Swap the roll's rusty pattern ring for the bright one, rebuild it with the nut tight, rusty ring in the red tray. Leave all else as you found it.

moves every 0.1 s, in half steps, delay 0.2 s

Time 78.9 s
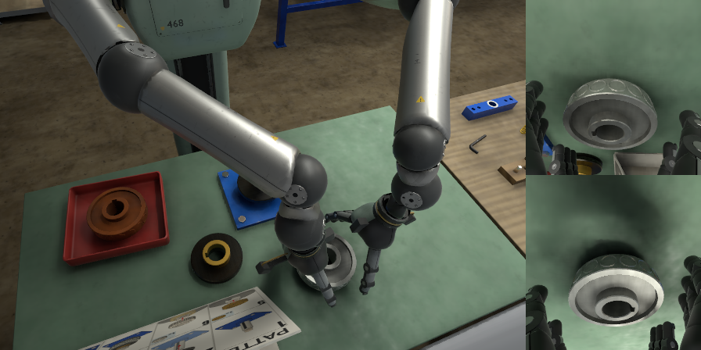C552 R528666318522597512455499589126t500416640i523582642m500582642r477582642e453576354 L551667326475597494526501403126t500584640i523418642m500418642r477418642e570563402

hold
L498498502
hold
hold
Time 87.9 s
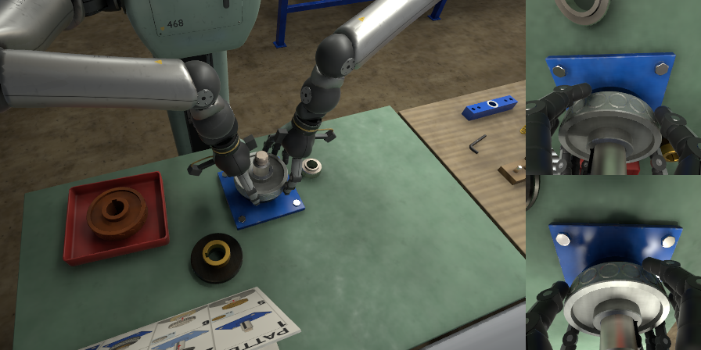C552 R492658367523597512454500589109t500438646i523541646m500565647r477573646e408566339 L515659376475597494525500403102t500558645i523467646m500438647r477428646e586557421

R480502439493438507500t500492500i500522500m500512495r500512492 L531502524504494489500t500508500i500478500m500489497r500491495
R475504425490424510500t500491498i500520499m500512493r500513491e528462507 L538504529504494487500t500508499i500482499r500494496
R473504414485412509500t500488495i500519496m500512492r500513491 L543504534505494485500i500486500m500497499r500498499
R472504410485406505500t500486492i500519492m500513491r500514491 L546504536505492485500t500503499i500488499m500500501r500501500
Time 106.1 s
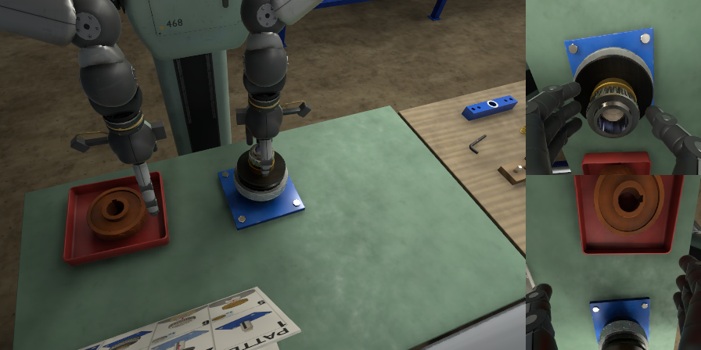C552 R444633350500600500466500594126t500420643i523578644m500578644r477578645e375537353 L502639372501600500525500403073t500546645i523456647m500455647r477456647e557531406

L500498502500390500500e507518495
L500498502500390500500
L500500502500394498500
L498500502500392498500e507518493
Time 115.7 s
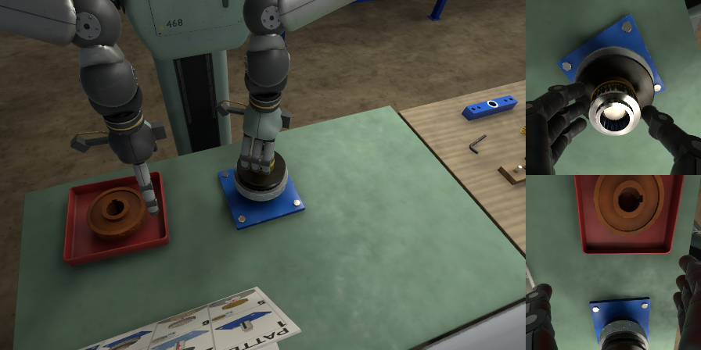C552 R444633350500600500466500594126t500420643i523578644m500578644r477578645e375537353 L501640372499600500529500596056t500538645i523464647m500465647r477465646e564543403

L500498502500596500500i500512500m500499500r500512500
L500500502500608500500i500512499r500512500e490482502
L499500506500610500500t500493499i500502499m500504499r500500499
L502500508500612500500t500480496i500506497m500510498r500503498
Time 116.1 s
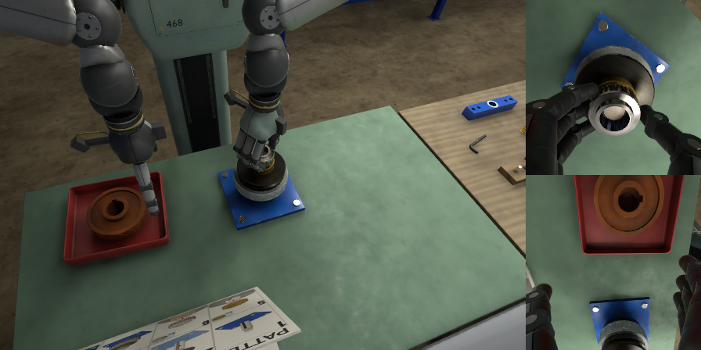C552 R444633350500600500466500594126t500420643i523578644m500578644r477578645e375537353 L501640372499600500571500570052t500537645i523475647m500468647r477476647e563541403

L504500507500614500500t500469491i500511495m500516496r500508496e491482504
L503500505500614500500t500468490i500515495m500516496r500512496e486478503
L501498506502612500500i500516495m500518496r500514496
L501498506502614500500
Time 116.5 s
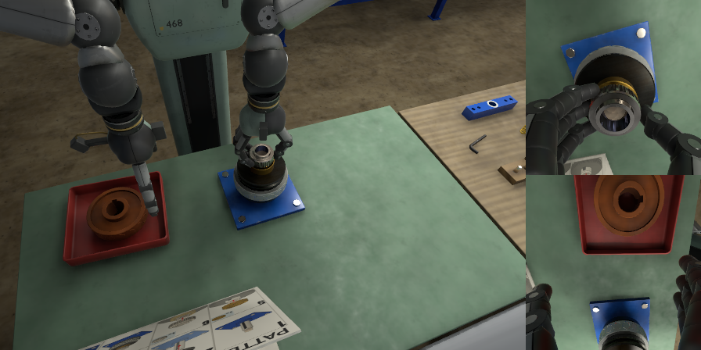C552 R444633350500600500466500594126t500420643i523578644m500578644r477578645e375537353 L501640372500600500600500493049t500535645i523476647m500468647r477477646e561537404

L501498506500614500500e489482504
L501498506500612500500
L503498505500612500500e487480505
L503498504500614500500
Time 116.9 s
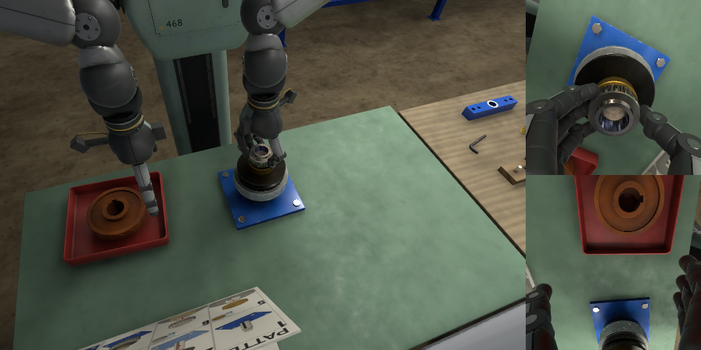C552 R444634350500600500466500594126t500420643i523578644m500578644r477578645e375537353 L501640372500600501560500420048t500534645i523476647m500468647r477477646e558533405

L503498504500612500500
L503498504500612500500e489482506
L503500504500612500500
L503498504500614500500e487480507
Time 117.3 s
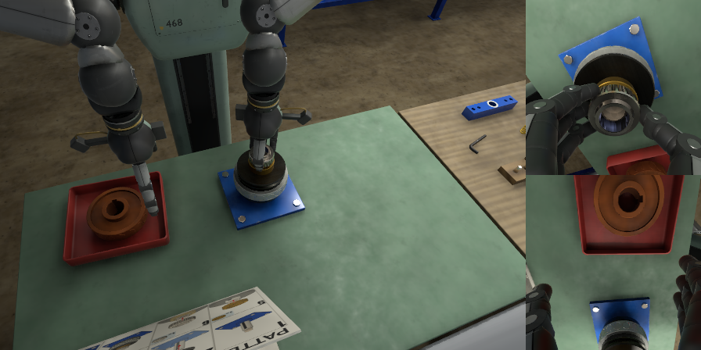C552 R444633350500600500466500594126t500420643i523578644m500578644r477578645e375537353 L501640372501600500478500402048t500534645i523476647m500469647r477477646e556529406

L503498504500612502500
L502500502500612502500e487482507
L502500502500614500500
L502498502500614500500
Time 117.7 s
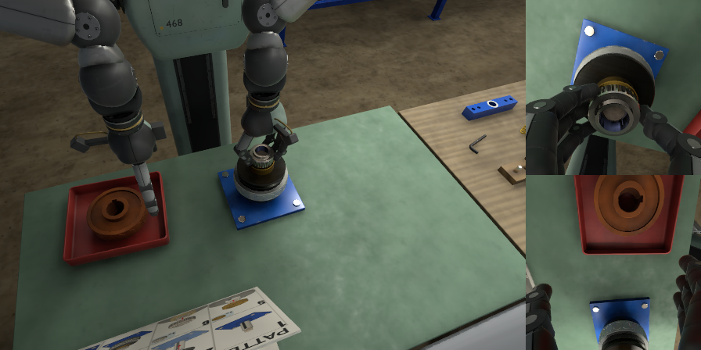C552 R444633350500600500466500594126t500420643i523578644m500578644r477578645e375537353 L501640372500600499412500452048t500534645i523476647m500469647r477477646e554525408

L500500502500612502500
L500500502500612502500e483482505
L500500502500610502500
L500500502500596500500
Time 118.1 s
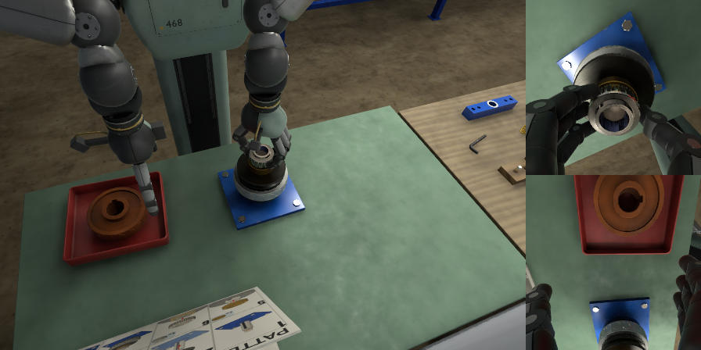C552 R444633350500600500466500594126t500420643i523578644m500578644r477578645e375537353 L502640372500600500407500536048t500534645i523476646m500468647r477477646e550521409

L501500504500574500500
L501500504500540502500
L501500504500514502500
hold
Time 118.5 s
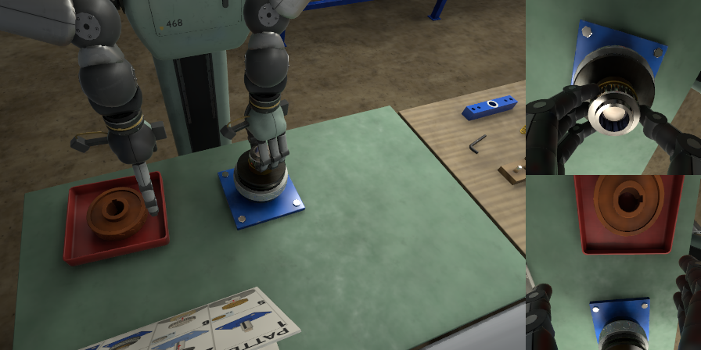C552 R444633350500600500466500594126t500420643i523578644m500578644r477578645e375537353 L502640372500600499453501588048t500534645i523476646m500468647r477477646e547518410

hold
L501498504502494500500t500478494i500512497m500514497r500510497
L501498504502488500500t500492498i500504499m500505499r500504499
L501500504500486500500t500501500i500499500m500499500r500499500
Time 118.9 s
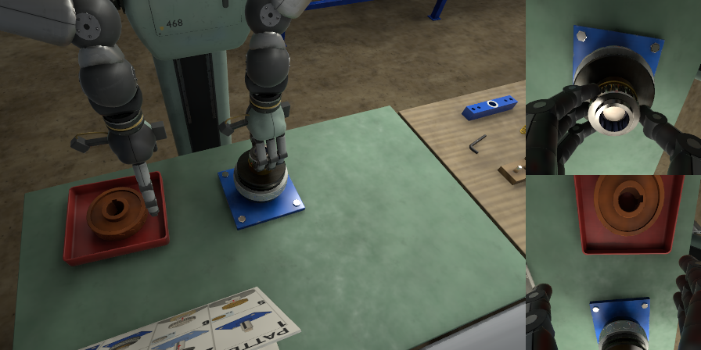C552 R444633350500600500466500594126t500420643i523578644m500578644r477578645e375537353 L502640372499600499458500591048t500534645i523476646m500468647r477477646e547518410

L501500504500486500500
L501500504500478500500t500501500i500499500m500499500r500499500
L500500502500466500500e502504498
L500498502500444500500t500503500i500497500m500498500r500498500
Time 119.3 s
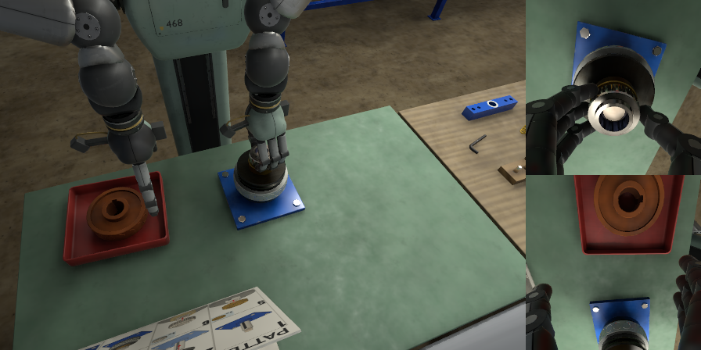C552 R444633350500600500466500594126t500420643i523578644m500578644r477578645e375537353 L502640372500600500450500587052t500536645i523474647m500467647r477476647e547518410

L498498502500424500500t500507500i500491500m500494500r500491500
L500498502500408500500t500511500i500485500m500489500r500485500
L500498502500396500500t500512500i500484500m500489500r500483500e515516493
L500498502498390498500t500507500i500489500m500494500
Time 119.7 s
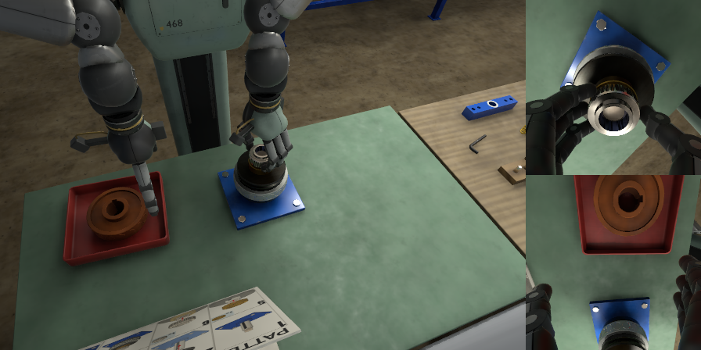C552 R444633350500600500466500594126t500420643i523578644m500578644r477578645e375537353 L501640372500600500420500560057t500538645i523471647m500464647r477473647e549520409

L500500502498390498500t500502500m500499500
L498500502500392500500t500499500
L500498502500392500500t500498500e509516492
L500498502500392498500
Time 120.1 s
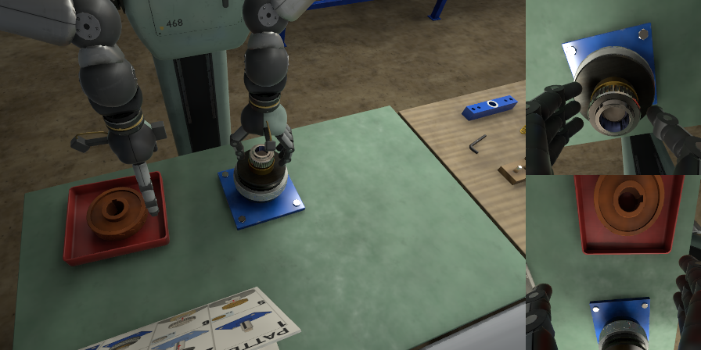C552 R444633350500600500466500594126t500420643i523578644m500578644r477578645e375537353 L501640372500600499402500482075t500548645i523457647m500455647r477457647e552524408

L500498502500392498500
L498498500498394500500
L500500500498390500500e509518494
L500500502500392500500
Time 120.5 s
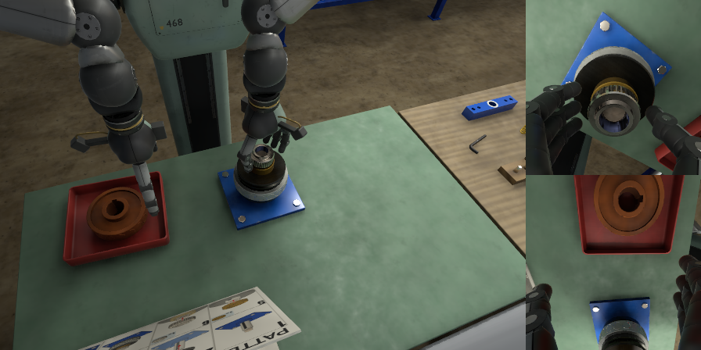C552 R444633350500600500466500594126t500420643i523578644m500578644r477578645e375537353 L501640372501600500446500416073t500546645i523456647m500456647r477456647e555527406

L501498504500390500500
L500498502500392498500
L500500502500392498500e505516493
L500498502500392500500
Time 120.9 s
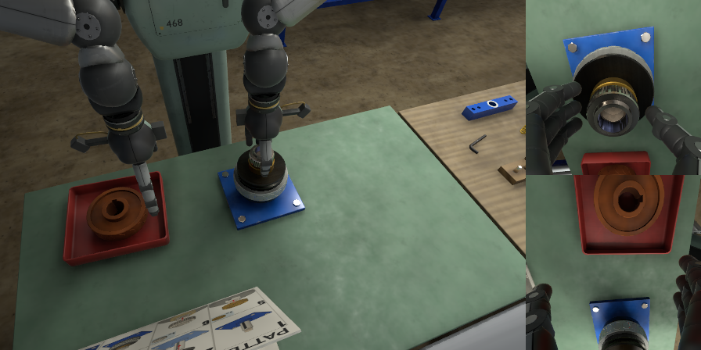C552 R444633350500600500466500594126t500420643i523578644m500578644r477578645e375537353 L501640372500600500526500403073t500546645i523456647m500456647r477456647e558532405

L500498502500392500500
L500498502500392500500e507518495
L500500502500392500500
L500500502500392498500
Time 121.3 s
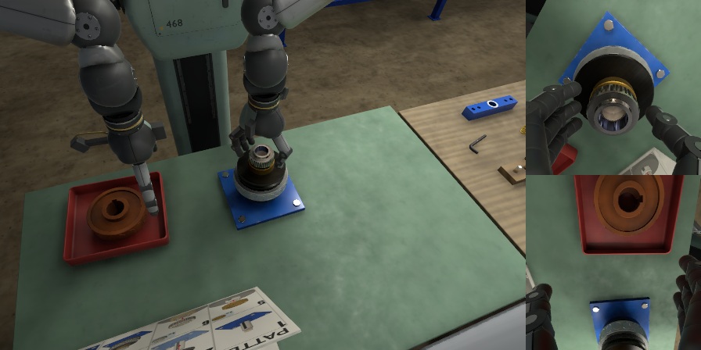C552 R444633350500600500466500594126t500420643i523578644m500578644r477578645e375537353 L501640372500600501589500454073t500546645i523456647m500456647r477456647e560536404

L500498502500392498500e507516496
L500498502498392500500
L498498502498392500500
L501498504500398500500e505514497
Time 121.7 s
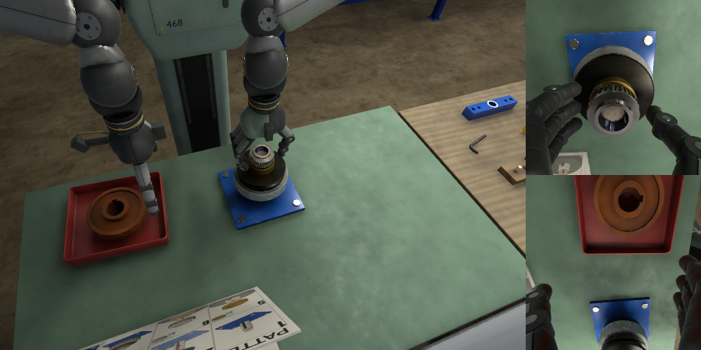C552 R444634350500600500466500594126t500420643i523578644m500578644r477578645e375537353 L501640372500600501590500544073t500546645i523456647m500456647r477456647e563541403

L500500502500406500500
L500500502500424500500
L500498502500444500500
L500498502500470500500
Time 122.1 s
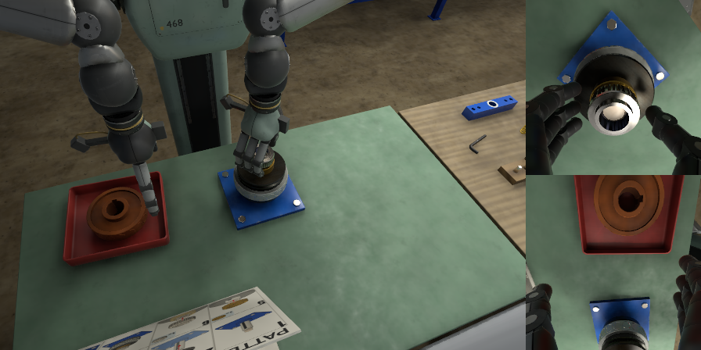C552 R444633350500600500466500594126t500420643i523578644m500578644r477578645e375537353 L501640372499600501543500590073t500546645i523456647m500456647r477456647e564543403

hold
hold
L498498502498506500500t500498500i500501500m500501500r500502500
L500498502500510500500t500495500i500505500m500505500r500505500
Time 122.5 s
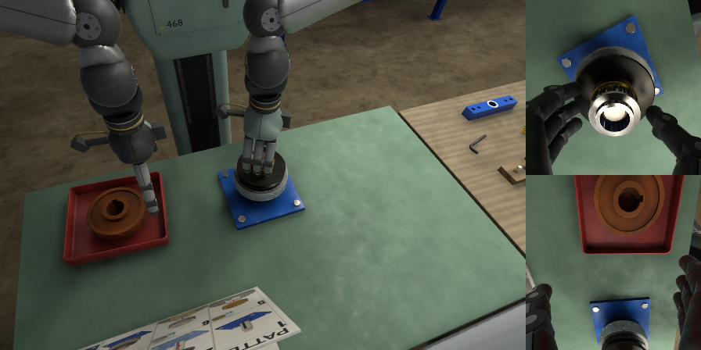C552 R444633350500600500466500594126t500420643i523578644m500578644r477578645e375537353 L501640372499600501517499599073t500546645i523456647m500456647r477456647e564544403

L501498504500510500500t500491500i500508500m500508500r500509500
L500500502500514500500t500489500i500511500m500511500r500511500
L500500502500528500500t500488500i500512500m500512500r500512500e492490500
L500498502500546500500t500488500i500512500m500512500r500512500
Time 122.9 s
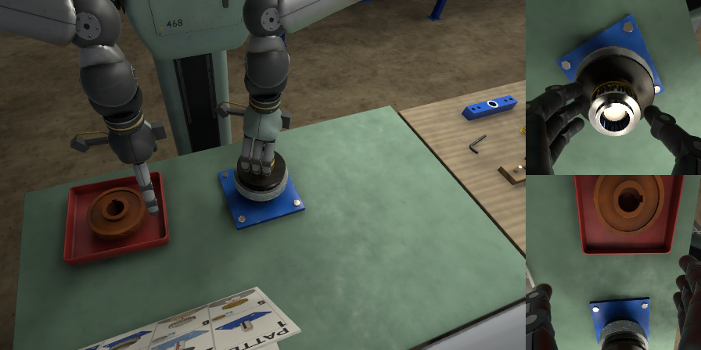C552 R444633350500600500466500594126t500420643i523578644m500578644r477578645e375537353 L501640372499600501523500597066t500543645i523460647m500459647r477460647e564544403

L498498502498572500500t500501500i500512500m500512500r500512500
L498500502500596500500i500512500m500500499r500512500
L498500502500608500500i500512500r500512500e488482500
L501500506500612500500t500493499i500502499m500505498r500501499
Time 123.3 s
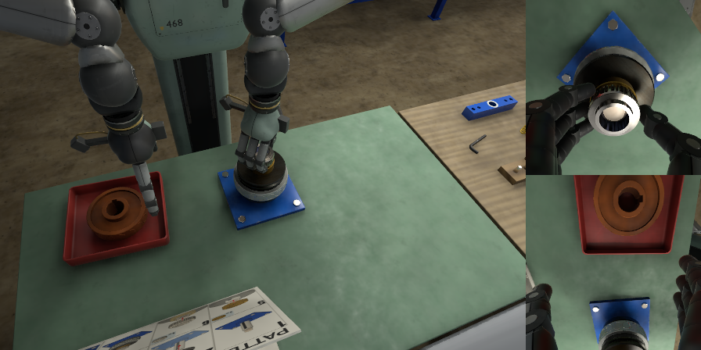C552 R444633350500600500466500594126t500420643i523578644m500578644r477578645e375537353 L501640372499600500556500583050t500536645i523473647m500468648r477474647e563542403

L504500507500612500500t500480496i500506497m500511498r500503498
L504500507502612500500t500469491i500511495m500516497r500508496e490484502
L503500505502612500500t500468489i500515494m500517496r500512495e486478503
L501500506500614500500t500470490i500516494m500519495r500514495
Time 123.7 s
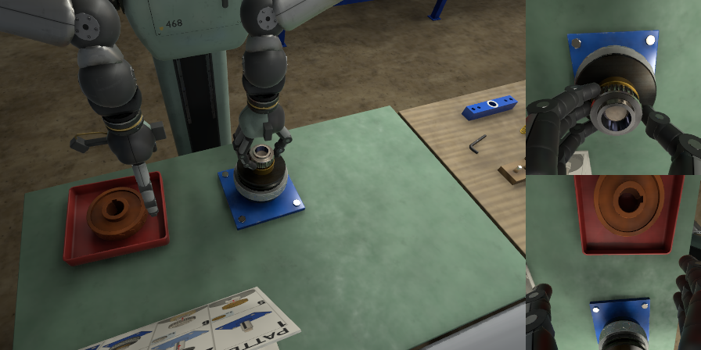C552 R444634350500600500466500594126t500420643i523578644m500578644r477578645e375537353 L501640372500600500599500514050t500537645i523476647m500469646r477478647e562539404

L501498506500612500500i500517494
L501498506500614500500m500520496e489480504
L503498505500612500500i500516495
L503498505500612500500
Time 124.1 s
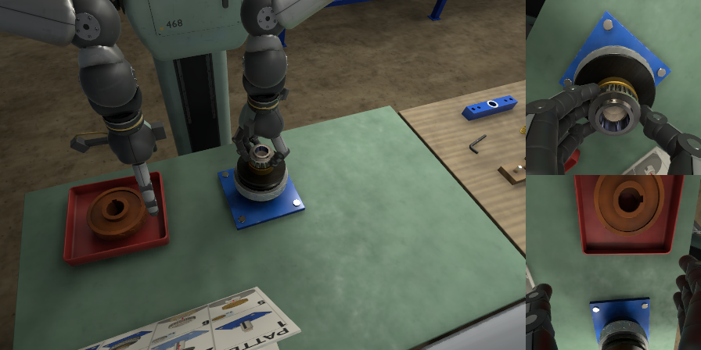C552 R444633350500600500466500594126t500420643i523578644m500578644r477578645e375537353 L501640372500600500575500434048t500534645i523476647m500469646r477478646e559535404

L503498504500612500500e487480505
L503498504500612500500
L503498504500612500500
L503500504500614500500e489482506
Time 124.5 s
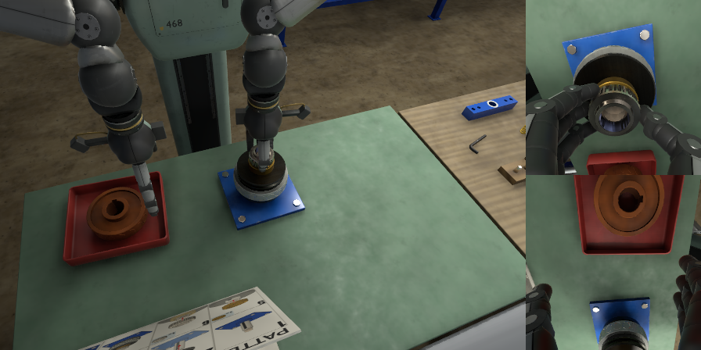C552 R444633350500600500466500594126t500420643i523578644m500578644r477578645e375537353 L501640372500600500500500400048t500534645i523476647m500469647r477478646e557530406

L503500504500614500500
L502498502500612500500
L502500502500612502500e487482505
L502500502500612502500
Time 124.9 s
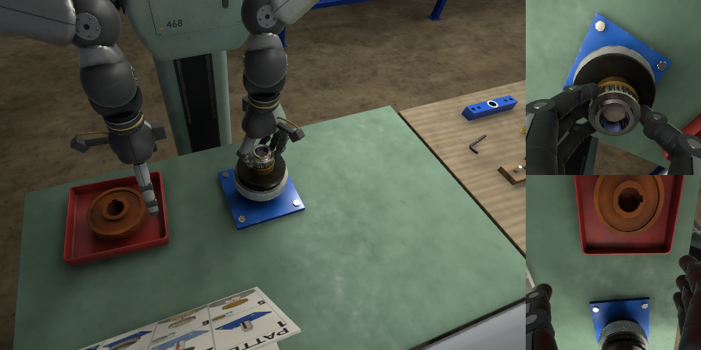C552 R444633350500600500466500594126t500420643i523578644m500578644r477578645e375537353 L501640373501600500424500435048t500534645i523476647m500469647r477478646e554526407

L502500502500614502500
L500500502500614502500e485484505
L500500502500614502500
L500500502500610502500
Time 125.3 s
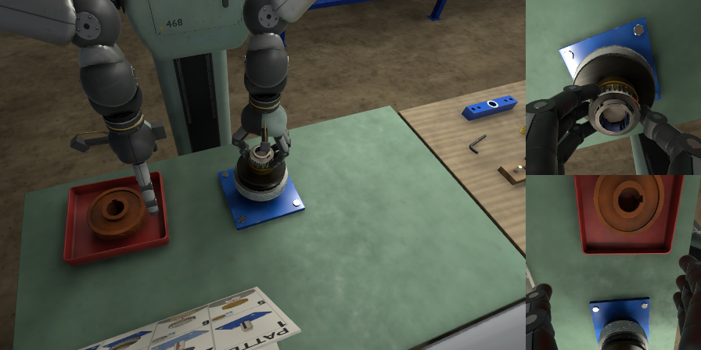C552 R444633350500600500466500594126t500420643i523578644m500578644r477578645e375537353 L502640372500600500401500515048t500534645i523476647m500469647r477478646e551523408

L500500502500594502500
L499500504500574500500e484488503
L499500504500542500500
hold
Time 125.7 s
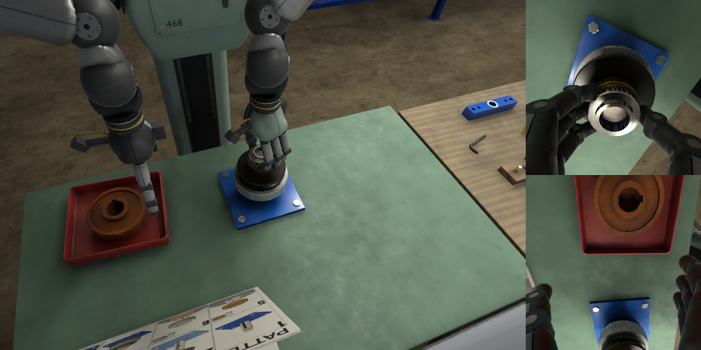C552 R444633350500600500466500594126t500420643i523578644m500578644r477578645e375537353 L502640372499600500442500581048t500534645i523476647m500469647r477478646e548519409

hold
hold
L501500504502494502500t500485497i500508498m500511498r500507498
L501500504502488502500t500501500i500501500m500501500r500501500
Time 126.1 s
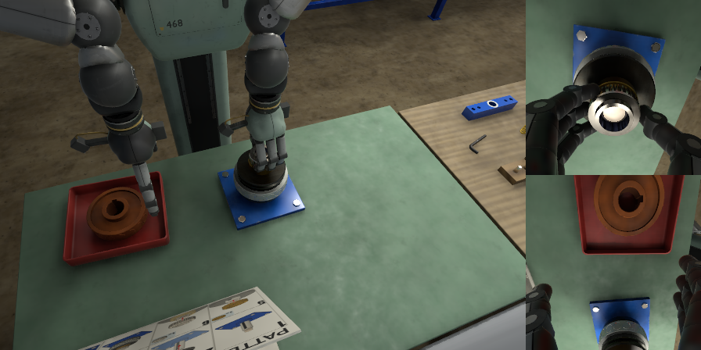C552 R444633350500600500466500594126t500420643i523578644m500578644r477578645e375537353 L502640372500600499458501591048t500534645i523476647m500469647r477478646e546518410

L499500504500486500500i500499500m500499500r500499500
L499500504500484500500
L499500504500476500500t500500499i500499500m500499500r500499500
L500500502500464500500t500501500i500499500
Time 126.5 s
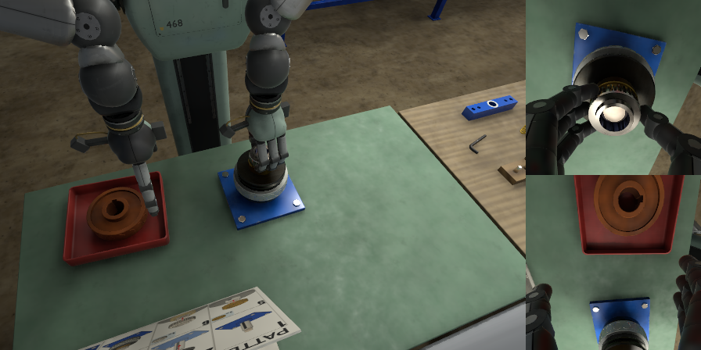C552 R444633350500600500466500594126t500420643i523578644m500578644r477578645e375537353 L502640372499600499453500588051t500536645i523475647m500467647r477476647e547518410

L500498502500444500500t500505500i500495500m500496500r500496500
L500498502500422500500t500509500i500487499m500492499r500487499
L500498502500406500500t500513500i500484500m500488499r500483500e511514494
L500498502500396500500t500510500i500486500m500491500r500485500
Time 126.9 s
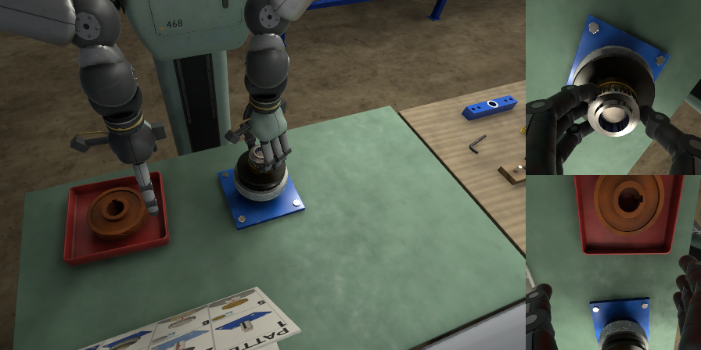C552 R444633350500600500466500594126t500420643i523578644m500578644r477578645e375537353 L501641372500600500430500571055t500537645i523473647m500465647r477474647e549520409

L498498502500392498500t500505500m500496500
L500500502500390498500t500501500
L500500502498390498500t500498500m500501500r500498500e513516493
L502498502498392498500
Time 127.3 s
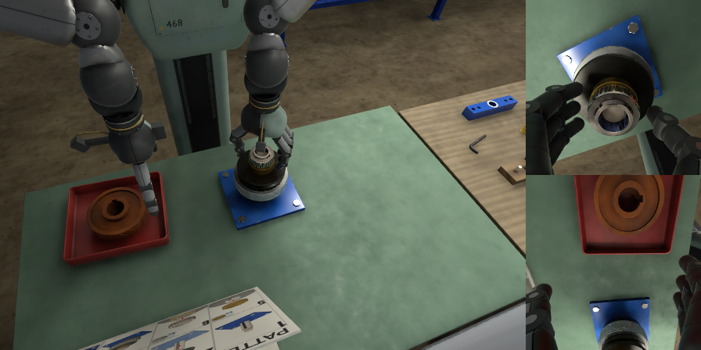C552 R444633350500600500466500594126t500420643i523578644m500578644r477578645e375537353 L501640372500600500400500492076t500548645i523457647m500455647r477457647e553525407

L500498502500392500500
L500498502500392500500e511518492
L500500502500392500500
L498498502500392500500
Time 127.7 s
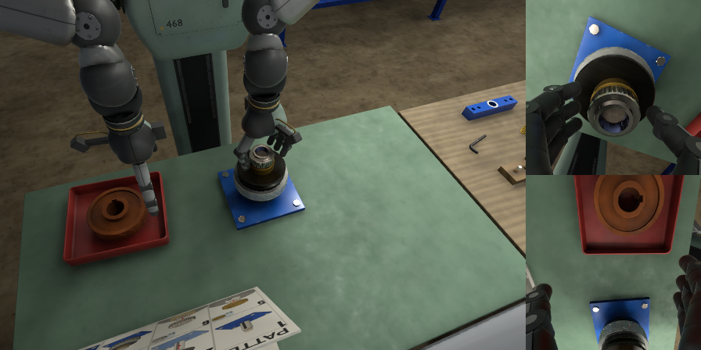C552 R444633350500600500466500594126t500420643i523578644m500578644r477578645e375537353 L501640372500600499431500428074t500547645i523456647m500455647r477456647e555527407

L500498502500392498500e507518493
L500498502500390498500
L498500502500390500500e507518495
L500500502500392500500
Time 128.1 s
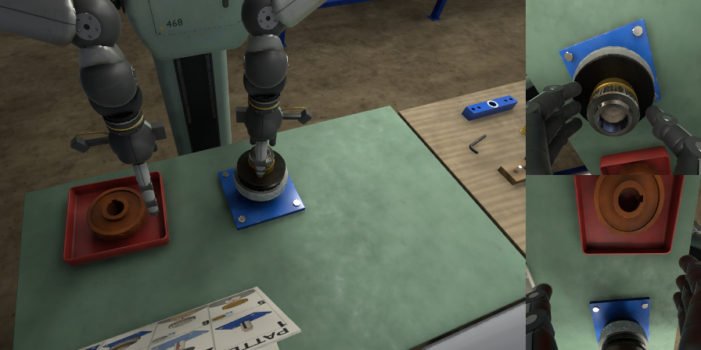C552 R444633350500600500466500594126t500420643i523578644m500578644r477578645e375537353 L502640372501600500506500400073t500546645i523456647m500455647r477456647e557531405

L500498502500392498500
L500498502500392498500
L500498502498392498500e509516496
L500500502498392500500
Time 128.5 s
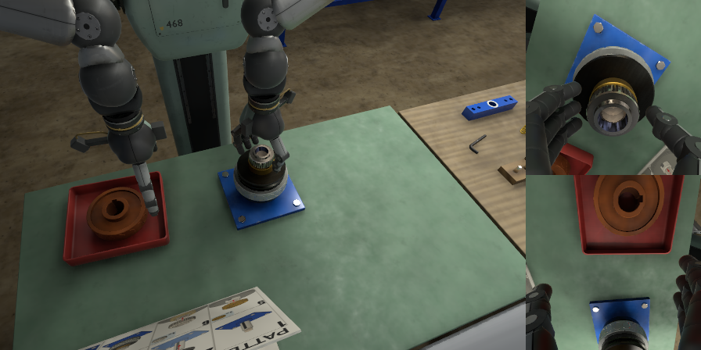C552 R444633350500600500466500594126t500420643i523578644m500578644r477578645e375537353 L501640372500600501578500438073t500546645i523456647m500455647r477456647e559535404

L500500502500392500500e507516496
L500498502500392500500
L500498502500392500500
L500498502500392500500e507516496
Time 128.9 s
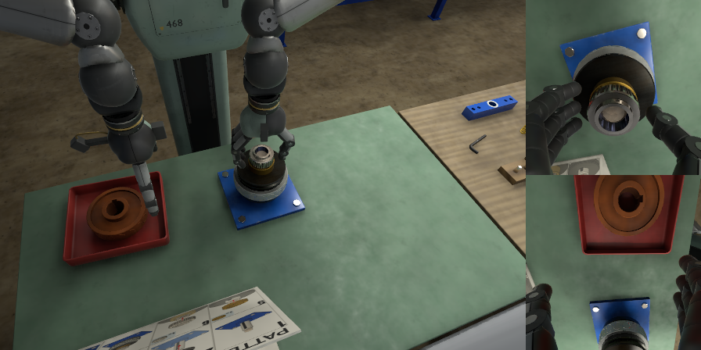C552 R444633350500600500466500594126t500420643i523578644m500578644r477578645e375537353 L501641372500600501599500516073t500546645i523456647m500455647r477456647e561539403

L500498502500396500500
L498498502498404498500
L500500502500422498500
L500500502500444500500e500496502
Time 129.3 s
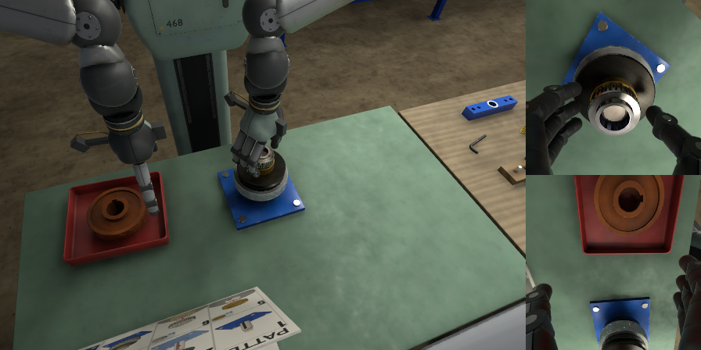C552 R444633350500600500466500594126t500420643i523578644m500578644r477578645e375537353 L501640372499600501557500582073t500546645i523456647m500455647r477456647e563543403

L500498502500470500500
hold
hold
hold
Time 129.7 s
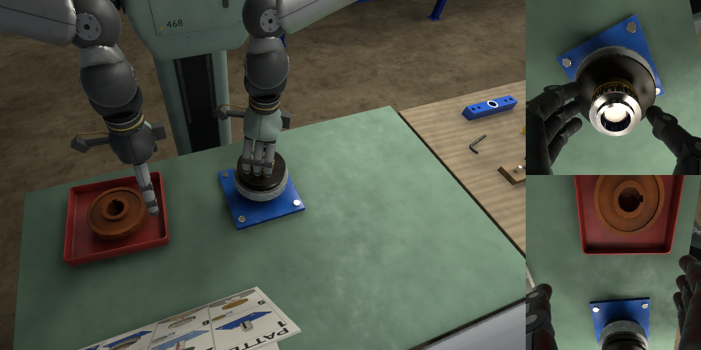C552 R444633350500600500466500594126t500420643i523578644m500578644r477578645e375537353 L501640372500600501516499599073t500546645i523456647m500455647r477456647e563543403

L501500504498506500500t500496500i500503500m500504500r500503500
L501500504498510500500t500493500i500507500m500507500r500507500
L500498502500510500500t500489500i500510500m500510500r500510500
L500498502500514500500t500488500i500512500m500511500r500512500
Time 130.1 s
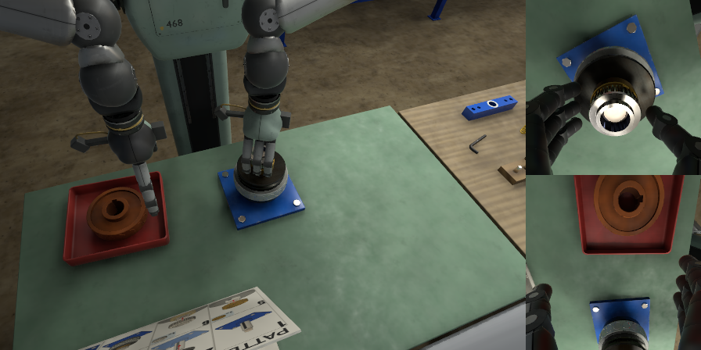C552 R444633350500600500466500594126t500420643i523578644m500578644r477578645e375537353 L501640372500600500517500598073t500546645i523456647m500456647r477457647e563543403

L500500502500528500500t500488500i500512500m500512500r500512500e496492501
L500500502500548500500t500496500i500512500m500512500r500512500
L498498502500576500500t500502500i500512500m500499500r500512500
L498498502500598502500i500512500m500499500r500512500e492486502
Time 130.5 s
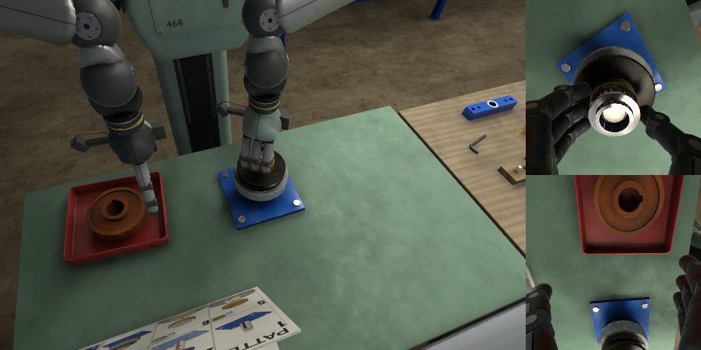C552 R444633350500600500466500594126t500420643i523578644m500578644r477578645e375537353 L501641372500600500531500595053t500536645i523468647m500466647r477468647e563542403

L501500504502608500500t500499500m500502499r500505500
L501500506500614500500t500486498i500504498m500508499r500502499
L501500506500614500500t500475494i500509496m500514497r500506497e491482504
L503500505500614500500t500467489i500513494m500516496r500511495
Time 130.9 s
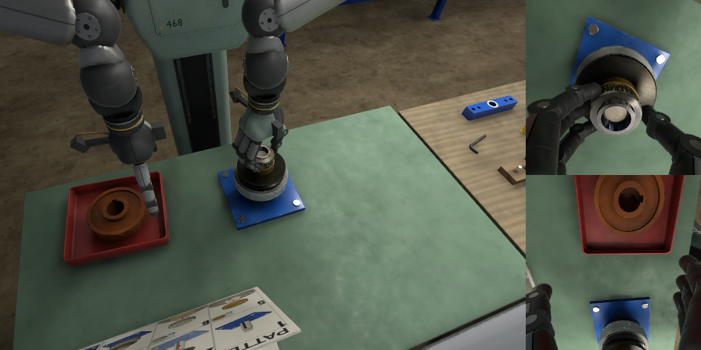C552 R444633350500600500466500594126t500420643i523578644m500578644r477578645e375537353 L501640372500600501584500554054t500538645i523477648m500467647r477478647e561539403

L501500506502616500500t500469490i500515494m500516496r500513495
L501498504502614500500i500517494m500518496r500514495e486480503
L501498506500614500500
L501498506500614500500e489480504
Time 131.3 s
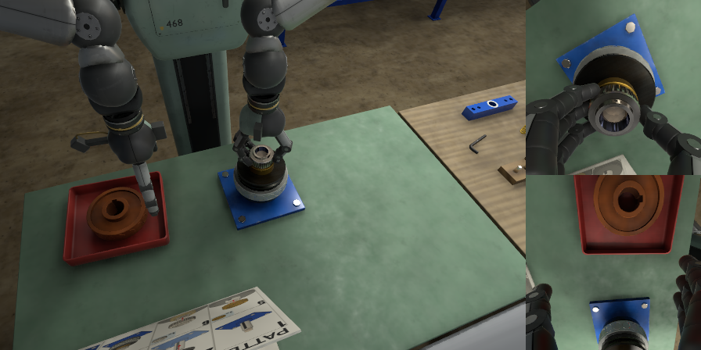C552 R444633350500600500466500594126t500420643i523578644m500578644r477578645e375537353 L501641372500600501596500471048t500534645i523477647m500469647r477477646e559535404

L503498504500614500500
L503498504500614500500e489482504
L503498504500614500500
L503498504500614500500e487480507
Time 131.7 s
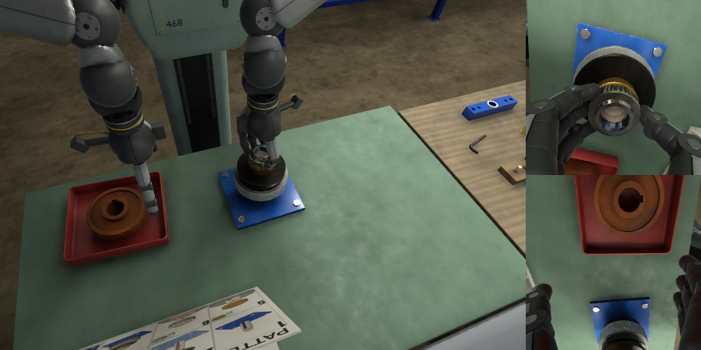C552 R444633350500600500466500594126t500420643i523578644m500578644r477578645e375537353 L501641372501600500539500408048t500534645i523477647m500469647r477478646e557531405

L503498504500614502500
L503498504500614500500e487482505
L503498504500614500500
L502500502500614500500e483482505
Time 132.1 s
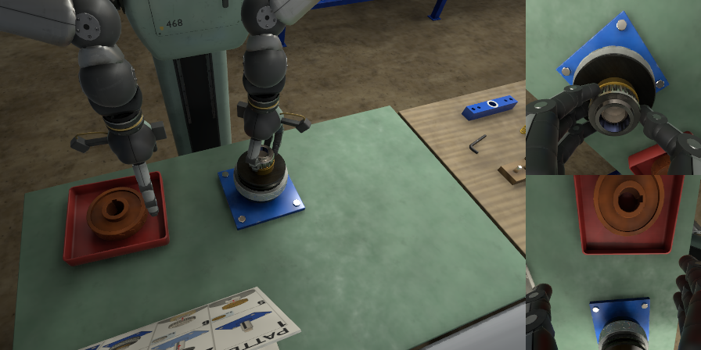C552 R444634350500600500466500594126t500420643i523578644m500578644r477578645e375537353 L501641372500600499455500411048t500534645i523477647m500469647r477478646e554527407

L502500502500614500500
L502498502500612500500
L500500502502594500500e486486503
L500500502500574500500
